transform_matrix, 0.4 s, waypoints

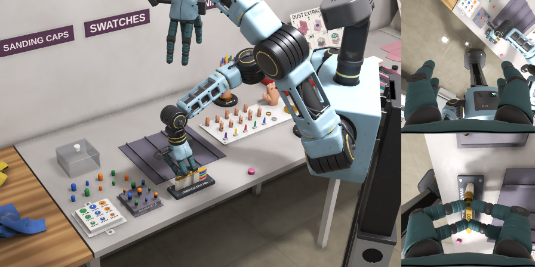R 512 -65 70, -14 -2 -99, 77 -64 -9, 5, tips 19 -10 109, 19 11 108, -19 6 107, -19 -6 107. L 454 142 624, 0 0 -100, 0 -100 0, 112, tips 19 66 131, 19 -66 131, -19 -66 131, -19 66 131. Base. Camera 130 1310 1168, 19 -81 -55, -97 -25 3
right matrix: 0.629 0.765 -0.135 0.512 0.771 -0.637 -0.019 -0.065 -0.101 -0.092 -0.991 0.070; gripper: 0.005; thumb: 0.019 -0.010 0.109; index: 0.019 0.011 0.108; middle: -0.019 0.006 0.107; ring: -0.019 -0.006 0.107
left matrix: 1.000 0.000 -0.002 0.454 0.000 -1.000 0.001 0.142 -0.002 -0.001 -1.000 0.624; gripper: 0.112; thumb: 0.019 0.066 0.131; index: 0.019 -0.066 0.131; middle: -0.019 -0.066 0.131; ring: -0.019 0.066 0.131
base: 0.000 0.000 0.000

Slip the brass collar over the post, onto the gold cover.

right matrix: 0.629 0.765 -0.136 0.512 0.770 -0.637 -0.019 -0.065 -0.101 -0.092 -0.991 0.067; gripper: 0.000; thumb: 0.019 -0.008 0.107; index: 0.019 0.007 0.106; middle: -0.019 0.004 0.106; ring: -0.019 -0.004 0.106
